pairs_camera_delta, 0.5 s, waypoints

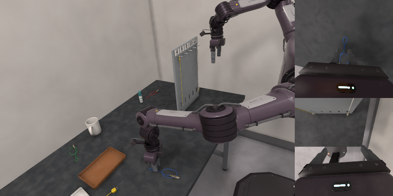R 421 -248 1106, 16 86 49, 55 -49 68, 110. L 42 320 850, 16 86 49, 35 -51 78, 24. Base. Camera 736, -16 -86 -49

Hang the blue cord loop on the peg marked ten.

R: position x=+0 y=+0 z=+0 | L: position x=+0 y=+6 z=+4 rotation rx=+0.1 ry=-0.1 rz=+0.1 | base forward=+0 left=+0 turn_left=+0.0
